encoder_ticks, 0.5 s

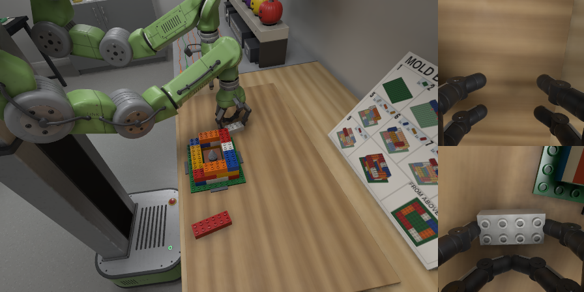R joints -31 13 34 59 131 133 -34, 502 51 833, 0 0 -100, -96 -27 0, 57, tips 18 -35 146, 18 37 146, -18 5 139, -18 -5 139. L joints 0 -27 86 55 119 149 32, 462 201 922, 0 0 -100, -6 100 0, 49, tips 19 33 146, 18 -33 147, -18 -33 147, -18 33 146. Torso joints 707. Base. Camera 439 -561 1356, 1 70 -72, 99 -10 -9
1699,2191,2432,2720,3536,3561,1660,57,18,-35,146,18,37,146,-18,5,139,-18,-5,139,2052,1739,3021,2673,3399,3747,2410,49,19,33,146,18,-33,147,-18,-33,147,-18,33,146,707,0,0,2048

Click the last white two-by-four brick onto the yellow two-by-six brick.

1699,2182,2479,2715,3495,3620,1618,41,18,4,131,18,-17,121,-18,-23,122,-18,23,122,2052,1741,3021,2672,3398,3747,2410,49,19,32,146,18,-33,147,-18,-34,146,-18,34,146,707,0,0,2048
